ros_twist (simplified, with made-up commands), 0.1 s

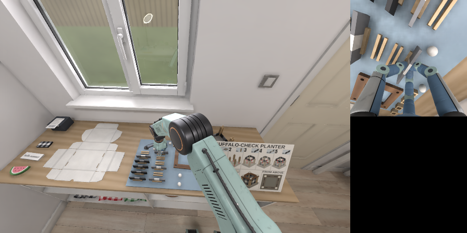R 482 342 35, 1 0 -100, 100 1 1, 0, tips 0 -10 146, 4 5 146, -5 5 144. Base. Camera 54 215 790, 73 5 -69, 6 -100 0

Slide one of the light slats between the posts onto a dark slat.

twist: {linear: {x: 0.000, y: -0.005, z: 0.055}, angular: {x: 0.00, y: 0.00, z: 0.00}}
gripper: {position: 0.051}
thumb: {thumb_x: 0.000, thumb_y: 0.000, thumb_z: 0.000}
index: {index_x: 0.000, index_y: 0.000, index_z: 0.000}
middle: {middle_x: 0.000, middle_y: 0.000, middle_z: 0.000}
cmd_vel: {linear: {x: 0.000, y: 0.000}, angular: {z: 0.00}}
